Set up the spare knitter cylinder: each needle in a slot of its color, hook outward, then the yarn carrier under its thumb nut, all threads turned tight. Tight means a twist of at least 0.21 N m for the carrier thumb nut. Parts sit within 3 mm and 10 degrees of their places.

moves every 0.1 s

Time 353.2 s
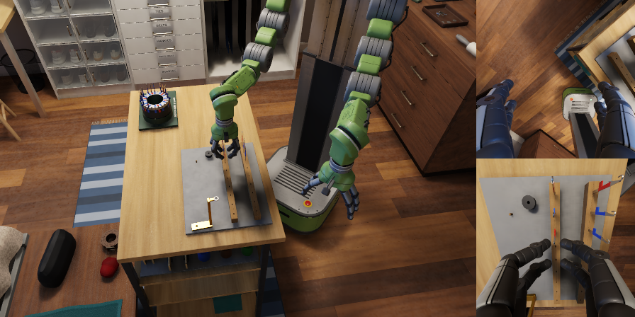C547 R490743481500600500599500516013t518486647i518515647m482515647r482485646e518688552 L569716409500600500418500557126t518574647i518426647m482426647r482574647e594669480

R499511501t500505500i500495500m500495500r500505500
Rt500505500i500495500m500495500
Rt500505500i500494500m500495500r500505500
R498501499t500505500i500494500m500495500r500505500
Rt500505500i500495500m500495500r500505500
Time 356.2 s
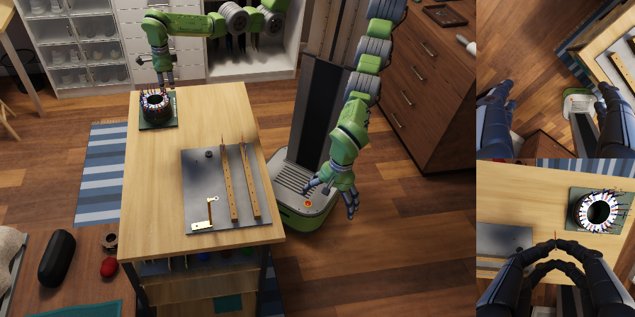C547 R431707537501600500464501593000t519495645i518506646m482504645r482495645e494661576 L569716410500600500418500557126t518574647i518426647m482426647r482574647e594669480

R442491544501454501500e471487512
R442496542501458501500e471487512
R451506534500469500500e475494510 Le505501499
R463516524500481500500e485499508
R478528512500490501500
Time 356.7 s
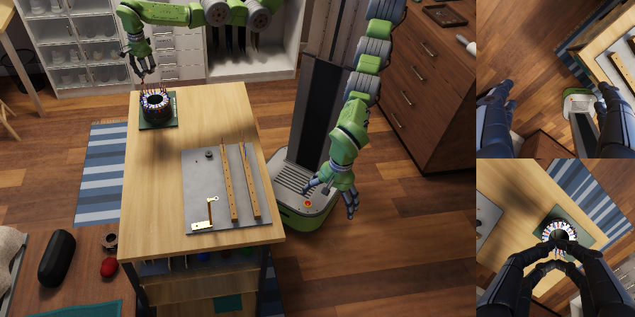C547 R408708556501600500420501560000t519495645i518506646m482504645r482495645e477656582 L569716410500600500418500557126t518574647i518426647m482426647r482574647e594669480

R491536503500495501500
R498533499
R498523498
R497513498
hold
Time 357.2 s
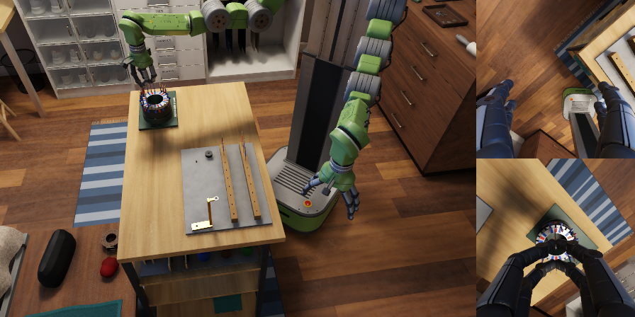C547 R408719556501600500418500558000t519495645i518506646m482504645r482495645e477662582 L569716409500600500418500557126t518574647i518426647m482426647r482574647e594669480

R497503499
hold
hold
R497503497501500501500
R496504495
R495505494501500501500
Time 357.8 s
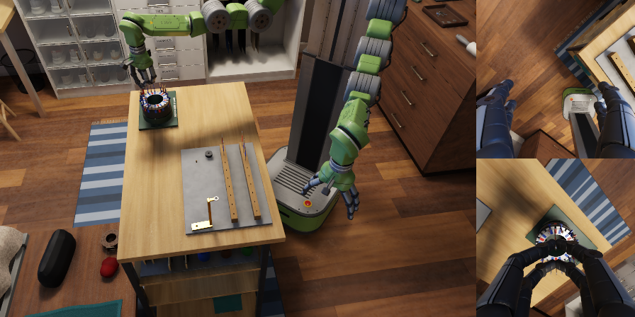C547 R407720555499600501418499558000t519495645i518506646m482504645r482495645e477663582 L569716410500600500418500557126t518574647i518426647m482426647r482574647e594669480

R494505494501500501500
R495506495
R496507497
R497508499
R497508499
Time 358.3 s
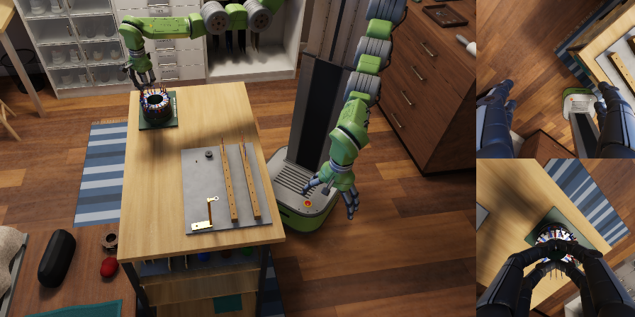C547 R407722554499600502418498558000t519495645i518506646m482504645r482495645e477663581 L569716410500600500418500557126t518574647i518426647m482426647r482574647e594669480

R497508500
R497507500
R498506500
hold
hold
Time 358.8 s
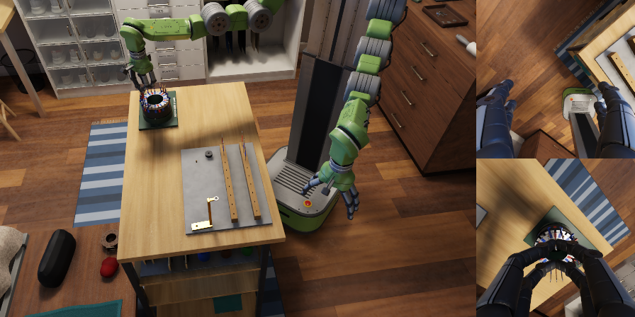C547 R407724555498600502418498558000t519495645i518506646m482504645r482495645e477665581 L569716410500600500418500557126t518574647i518426647m482426647r482574647e594669480

R497505499
R498509500
R498513500
R497515499
R497512499
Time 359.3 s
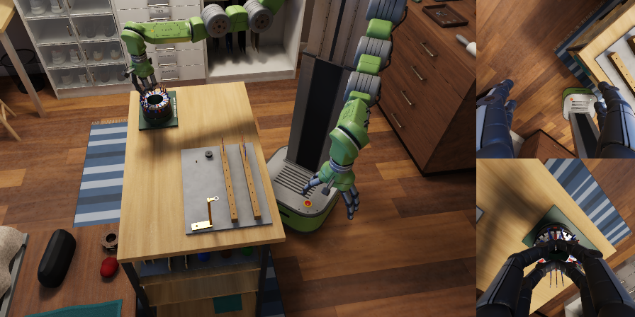C547 R407728555499600502418498558000t519495645i518506646m482504645r482495645e477667581 L569716410500600500418500557126t518574647i518426647m482426647r482574647e594669480

R497508499t500519489i500470481m500474483r500527483
R497505499t500507497i500489495m500490495r500510495
Rt500499500i500501500m500501500r500499500
Rt500499500i500501500r500499500
Rt500499500i500501500m500501500r500499500
Rt500498499i500501499m500501499r500499499
Ri500501499
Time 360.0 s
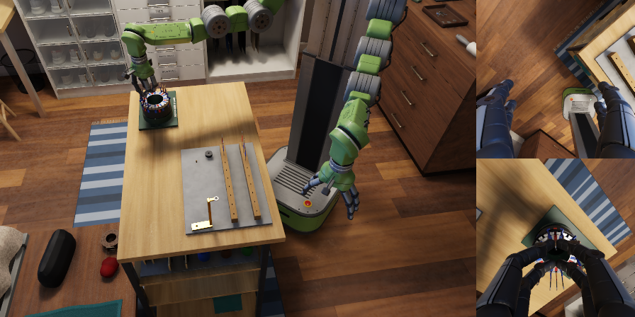C547 R407729555499600502418498558001t518492646i518509646m482507645r482492646e477667581 L569716410500600500418500557126t518574647i518426647m482426647r482574647e594669480

Rm500501500
R498502499t500497500i500504500m500504500r500497500
R502497496t500495501i500505501m500506501r500495501
R510492492500502500500i500505501m500506501r500495501
R528493481500508500500r500496501
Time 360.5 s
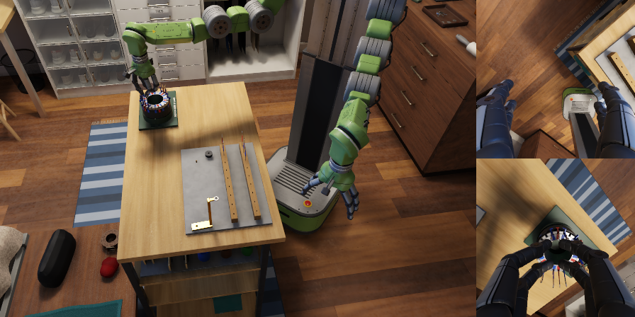C547 R409727553498600502419498558011t518487646i518513646m482512646r482488646e479668581 L569716410500600500418500557126t518574647i518426647m482426647r482574647e594669480

R547498472500517500500m500503501
R559503463500530499500t500499500
R564506459500542499500
R565508457500549499500
R565510457499552499500
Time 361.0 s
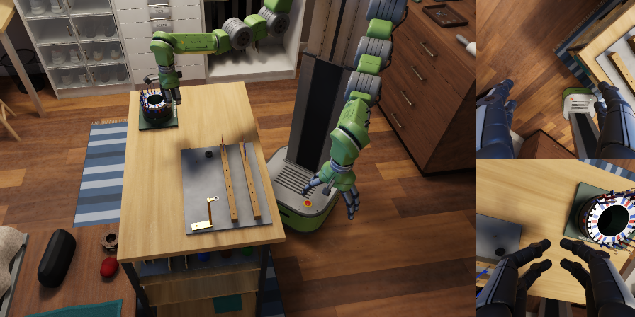C547 R439727534498600502465497593014t518485646i518515647m482515646r482486646e499679577 L570716409500600500418500557126t518574647i518426647m482426647r482574647e594669480

R562510456499552499500
R561511456499552499500
R561511456499553499500
R560511457499553499500
R557510458499552499500
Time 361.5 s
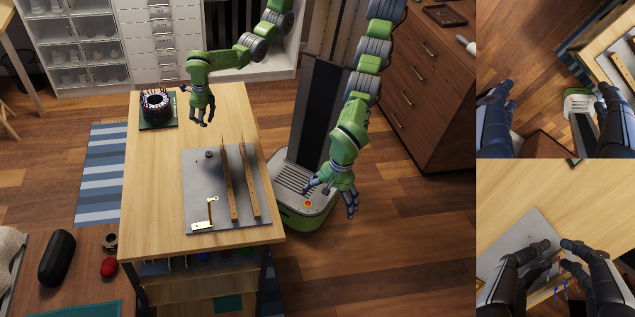C547 R472731511499600501555500583014t518485646i518515647m482515646r482486646e514689570 L569716410500600500418500557126t518574647i518426647m482426647r482574647e594669480

R556510458499551499500
R555509459499548499500
R554509462500542499500
R550508467500528500500
R544507473499516500500
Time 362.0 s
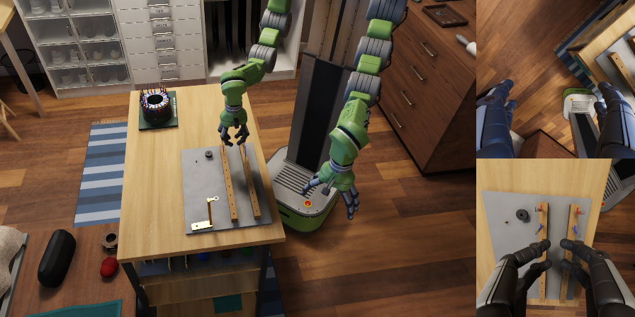C547 R500735490499600501598500521014t518485646i518515647m482515646r482486646e523694559 L569716409500600500418500557126t518574647i518426647m482426647r482574647e594669480

R531505481
R518504488
R507503494500500499500
hold
hold
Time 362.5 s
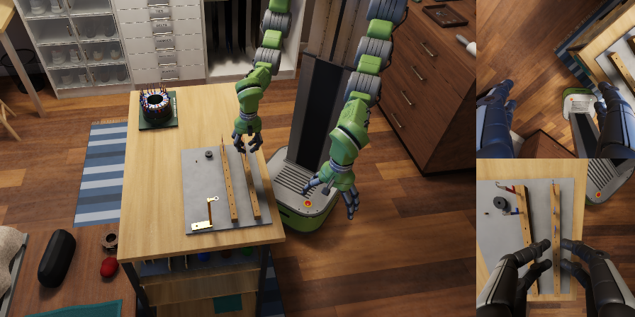C547 R510737484500600501599500516014t518485646i518515647m482515646r482486646e527694555 L569716410500600500418500557126t518574647i518426647m482426647r482574647e594669480

hold
R499512501
R499523503
R498524503
R497517502t500502500i500497500m500498500r500502500
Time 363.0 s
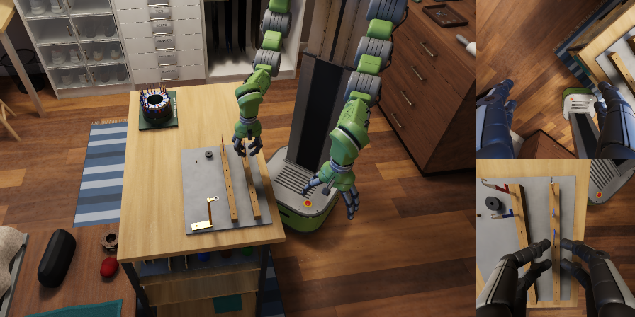C547 R510743484500600501599500516014t518485646i518515647m482515646r482486646e527697557 L569716409500600500418500557126t518574647i518426647m482426647r482574647e594669480

R498510501t500504500i500495500m500495500r500504500
R498504500499500500500i500495500
Rt500504500i500495500m500495500r500504500
Rt500504500i500495500m500495500r500504500
R499502500t500504500i500495500m500495500r500504500
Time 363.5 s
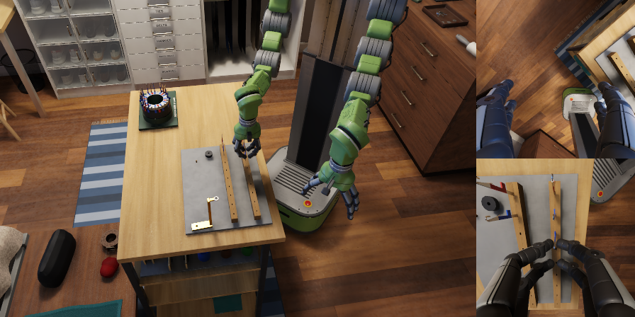C547 R510745485500600500599500516003t518490646i518509647m482510647r482490646e527698558 L569716410500600500418500557126t518574647i518426647m482426647r482574647e594669480

Rt500504501i500496500m500495500r500504501
Rt500499500i500498499m500499500r500502500
Rt500509495i500484492m500486493r500514493
Rt500520488i500470481m500472482r500527482
Rt500527483i500463473m500464473r500535474
R498500499i500464474m500465474
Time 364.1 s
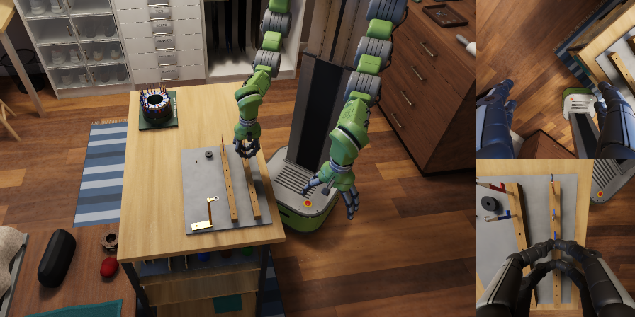C547 R510745485500600500599500516000t518493646i518505646m482505645r482495645e527698558 L569716409500600500418500557126t518574647i518426647m482426647r482574647e594669480

R498498499m500465475r500533476
R499494499
R499489500
R498483500
R497478500
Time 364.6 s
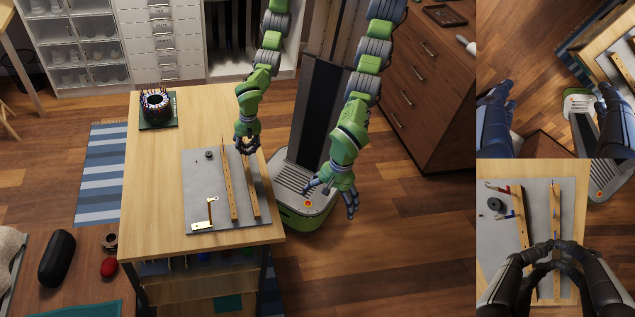C547 R510740485500600499599500516000t519494645i518505646m482504645r482495645e527696558 L569716409500600500418500557126t518574647i518426647m482426647r482574647e594669480

R491472499
R481471498501503499500
R460475496501511499500
R440483497500521500500
R428489504500531500500
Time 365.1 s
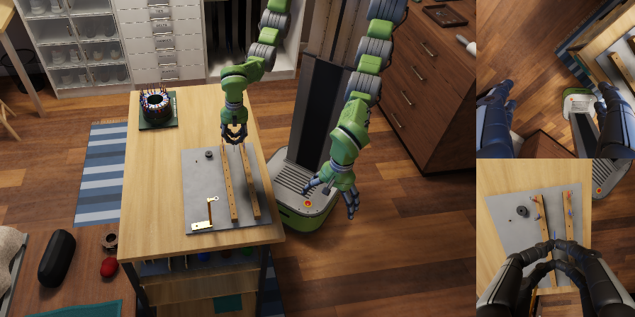C547 R495726484500600500600500500000t518494645i518505646m482504645r482495645e519688553 L569716410500600500418500557126t518574647i518426647m482426647r482574647e594669480

R425493515500539500500
R430495529500543500500e474493511 Le505502499
R437496542500544501500
R444496552500544501500
R448497556500544501500
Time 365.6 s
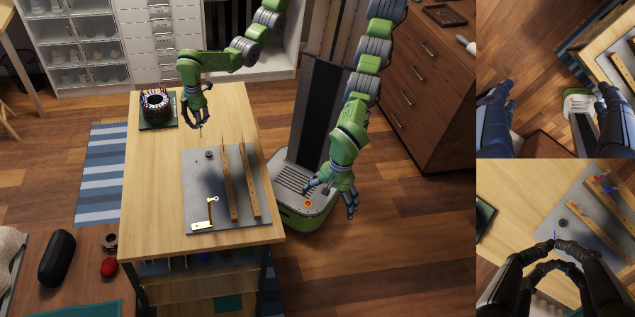C547 R461722503500600499572499431000t518494645i518505646m482504645r482495645e504686560 L569716409500600500418500557126t518574647i518426647m482426647r482574647e594669480

R449497558501545500500
R450498558501544500500
R450498559501544500500
R451498559501543500500
R453498559501539500500
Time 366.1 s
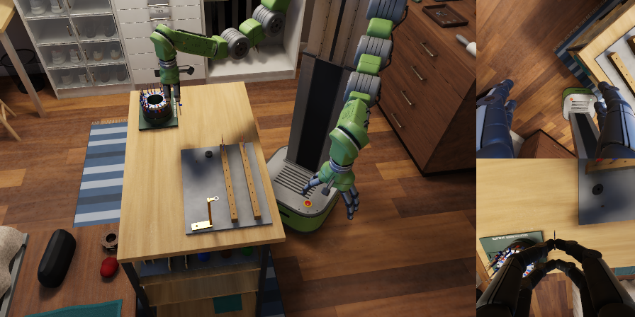C547 R437719535500600499500499400000t519494645i518505646m482504645r482495645e494686575 L569716409500600500418500557126t518574647i518426647m482426647r482574647e594669480

R456498556501533501500
R461499548501522501500
R467500538501511500500
R477505523
R486509511
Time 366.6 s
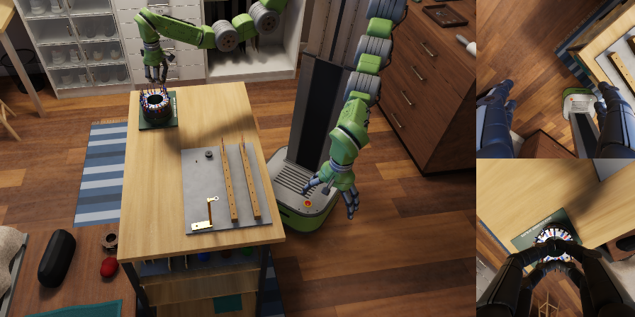C547 R420718559500600500465500406000t518494645i518505646m482504645r482495645e485684584 L569716410500600500418500557126t518574647i518426647m482426647r482574647e594669480

Re511487505
R497504499500500501500
hold
hold
hold
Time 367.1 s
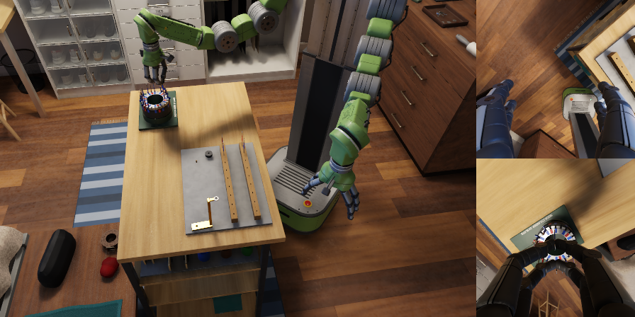C547 R419719560499600500465500406000t518494645i518505646m482504645r482495645e485685585 L569716410500600500418500557126t518574647i518426647m482426647r482574647e594669480

hold
R496504499
R496505499
R496504499
hold
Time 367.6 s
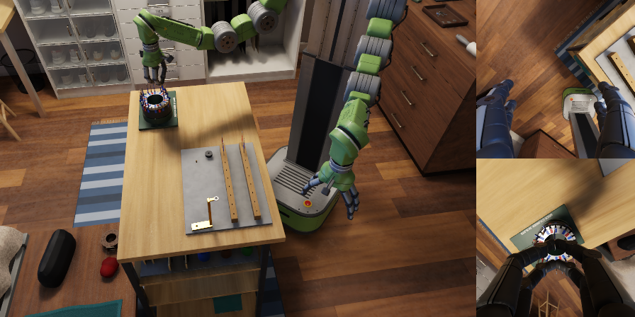C547 R419720560499600500465500406000t518494645i518505646m482504645r482495645e485685585 L569716410500600500418500557126t518574647i518426647m482426647r482574647e594669480

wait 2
R498504498
R500505497499500500500
R502505497498500500500
R502505497498500500500
R501507498
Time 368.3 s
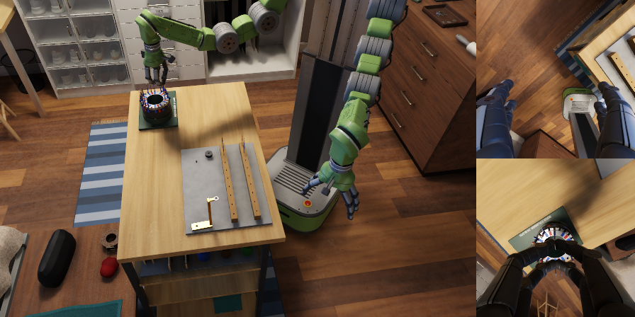C547 R420720559499600498465498406000t518494645i518505646m482504645r482495645e486687585 L569716410500600500418500557126t518574647i518426647m482426647r482574647e594669480

R499508499
R498509499e507502501
R497509499e507501501
R497509499e508500501 Le505502500
R496508499e506501501
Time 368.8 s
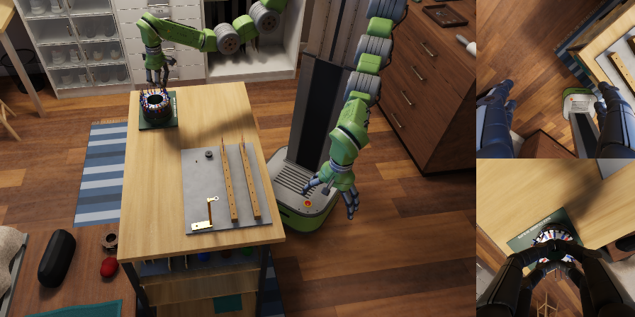C547 R421723559499600498465498406000t518494645i518505646m482504645r482495645e487687585 L569716410500600500418500557126t518574647i518426647m482426647r482574647e594669480

R496506499e505501501
Re505502501
hold
hold
hold
